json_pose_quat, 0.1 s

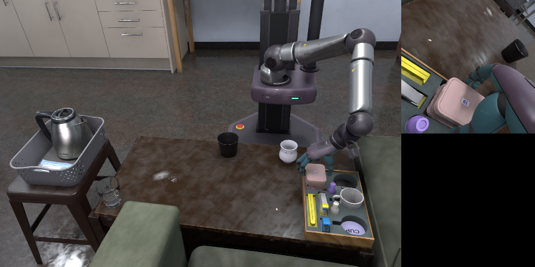R 534 159 73, -2 1 -100, 0 -100 -1, 78, tips 14 0 124, 24 93 125, 7 93 125, -10 43 60, -21 39 55. Base. Camera 1445 7 908, -78 -22 -59, -21 97 -9
{"arm": {"position": [0.534, 0.159, 0.073], "rotation": [0.006, -1.000, -0.001, 0.010], "gripper": 0.078, "thumb": [0.014, 0.000, 0.124], "index": [0.024, 0.093, 0.125], "middle": [0.007, 0.093, 0.125], "ring": [-0.010, 0.043, 0.060], "little": [-0.021, 0.039, 0.055]}, "base": [0.000, 0.000, 0.000]}

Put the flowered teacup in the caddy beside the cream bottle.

{"arm": {"position": [0.534, 0.158, 0.079], "gripper": 0.077, "thumb": [0.015, 0.001, 0.124], "ring": [-0.010, 0.040, 0.064], "little": [-0.021, 0.039, 0.059]}}
